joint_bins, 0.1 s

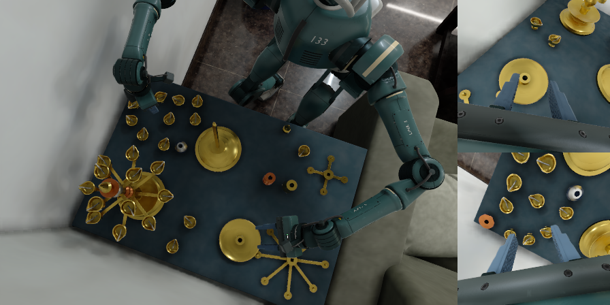R joints 100 30 -85 69 -86 103 -122, 561 -198 202, -1 -1 -100, 32 95 -1, 54. L joints 92 66 -95 83 -63 43 -35, 608 337 145, 58 -48 -65, -64 -77 -1, 45. Torso joints 239. Base. Camera 631 222 1120, -14 -14 -98, -71 70 0

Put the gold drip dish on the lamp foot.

128 129 128 129 128 128 128 125 129 128 128 129 127 128 129 105 128 135 133 126
